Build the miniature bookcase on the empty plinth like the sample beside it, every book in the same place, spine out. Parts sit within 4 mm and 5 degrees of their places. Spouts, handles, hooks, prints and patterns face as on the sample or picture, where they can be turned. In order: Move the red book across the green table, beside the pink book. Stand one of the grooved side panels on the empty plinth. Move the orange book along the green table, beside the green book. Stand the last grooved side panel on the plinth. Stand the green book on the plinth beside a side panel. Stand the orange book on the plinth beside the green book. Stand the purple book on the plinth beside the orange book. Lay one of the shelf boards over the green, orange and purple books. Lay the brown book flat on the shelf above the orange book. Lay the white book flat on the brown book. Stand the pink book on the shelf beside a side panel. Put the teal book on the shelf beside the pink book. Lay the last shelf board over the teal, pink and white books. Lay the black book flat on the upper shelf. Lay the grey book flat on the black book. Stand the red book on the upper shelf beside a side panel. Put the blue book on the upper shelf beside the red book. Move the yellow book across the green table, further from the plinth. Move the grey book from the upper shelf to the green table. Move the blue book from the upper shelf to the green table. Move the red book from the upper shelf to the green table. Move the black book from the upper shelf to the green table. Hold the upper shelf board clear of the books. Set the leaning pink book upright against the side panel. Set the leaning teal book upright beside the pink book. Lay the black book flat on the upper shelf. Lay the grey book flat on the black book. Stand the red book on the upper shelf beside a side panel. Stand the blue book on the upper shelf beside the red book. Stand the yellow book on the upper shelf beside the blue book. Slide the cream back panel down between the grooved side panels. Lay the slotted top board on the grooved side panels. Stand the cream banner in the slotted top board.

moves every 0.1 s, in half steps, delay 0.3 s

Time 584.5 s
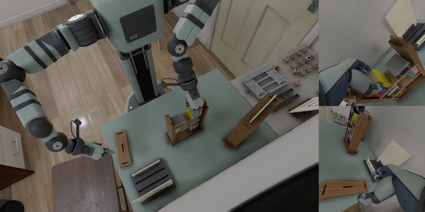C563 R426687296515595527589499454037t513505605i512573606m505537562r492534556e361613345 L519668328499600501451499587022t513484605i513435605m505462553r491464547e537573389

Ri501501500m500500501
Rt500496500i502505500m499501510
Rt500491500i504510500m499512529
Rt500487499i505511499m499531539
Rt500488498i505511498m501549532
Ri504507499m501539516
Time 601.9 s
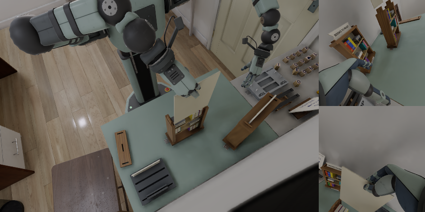C563 R515605315542588522547500412000t513531604i520542606m505543605r492536547e417570336 L586687379470595503514501599080t512510603i520411604m505410606r492466555e582605457

R495502502502506501500 L488490496496500498500t500496501i500503501m500501500
R494506504502512501500 L477480488490500497500t500492501i500507501m500504500
R493506505502514501500 L462468478481500497500t500489501i500510501m500507500
R494504504502512501500 L444456469473502495500t500489500i500511500m500510499
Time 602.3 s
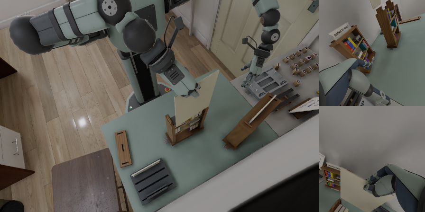C563 R515605315542588522547500412000t513530604i520541605m505543605r492536547e417570336 L586687379470595503514501599080t512510603i520411604m505410606r492466555e582605457

R495502502501508503500 L427444458465502493500t500489500i500510500m500511500
L414436449460500491500t500489500i500510500m500511500
L408436444455498491500t500488500i500511500m500511500
L405438444455496491500t500488500i500511500m500511500
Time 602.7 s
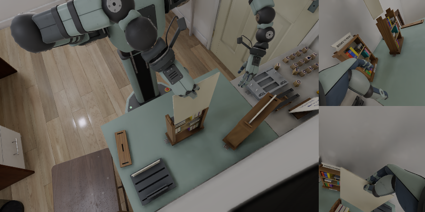C563 R515606316543588520539502408000t513530604i520541605m505543605r492536547e418569337 L580683375472596493514511598071t513501605i520420606m505415606r492466555e581608463

L402442445457494492500t500488500i500511500m501511500
L399446444457494492500t500490500i500511500m501512500
L400456444457490492500t500491500i500506500m500512500e519470397
L399462444458486494500t500497500i500506500m500505500e516496364
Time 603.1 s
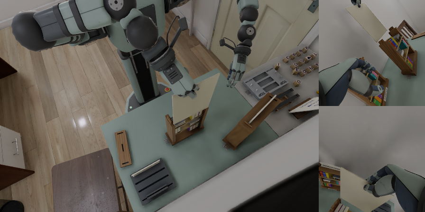C563 R515607316542589519537502407000t513530604i520541605m505543605r492536547e419569338 L562669362479591464515539591044t512488605i520433605m505429605r492466555e580613468

L406478452465482498500t500497500i500504500m500505500e506538348
L411490459471480499500t500498499i500503499m500502499
L420496463476478499500t501493498i500504499m500505499r500500498
L433502468479480501500t500499500i500501500m500502500r500501500
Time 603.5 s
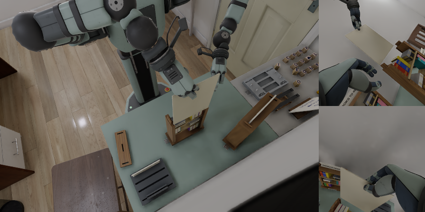C563 R515607316542589519537502407000t513530604i520541605m505543605r492536547e419569338 L538657347489574434513567573019t512476605i520444606m505444605r492466556e584607447

L444506474484482501500t500497500i500502500m500501500r500500499e441628418
L449506476485484499500t500494498i499504499m500503499r500500499e438638464
L453506478487484500500t500502500i500499500m500500501r500500501e431640494
L465510468487484500500m500500501r500500501e428614499
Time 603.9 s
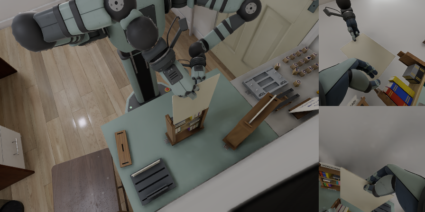C563 R515607315542589519537502407000t513530604i520541605m505543605r492536547e419569338 L523656339499563422505578563012t513472604i520448605m505447605r492466555e578628416

L475514456487486500500e437580495
L490514459491492500500e462542499
L503512468e487518507
L508506484500500500500e501504507
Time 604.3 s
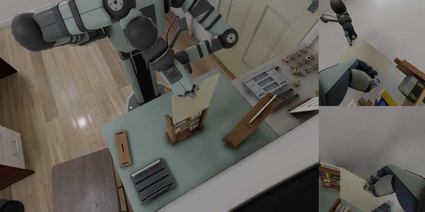C563 R515607316542589519537502407000t513530604i520541605m505543605r492536547e419569338 L512658331510553416497585553011t513472603i520449605m505448606r492467555e562656411

hold
hold
hold
hold
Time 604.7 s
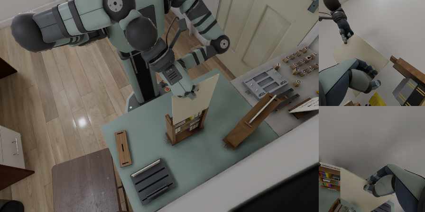C563 R515607315542589519537502407000t513530604i520541605m505543605r492536547e419569338 L512660324513550415495586550014t513474604i520447605m505448606r492466555e558663412

hold
hold
hold
hold
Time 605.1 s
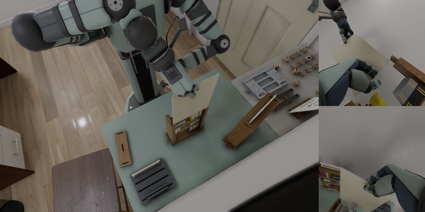C563 R514607316542589519537502407000t513530604i520541605m505543605r492536547e419569338 L512660324513550415495586550014t513474604i520447605m505448606r492466555e558662412

R498498504
R500498504 L498500504
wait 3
R495502502500496496500
R491504504500494491500
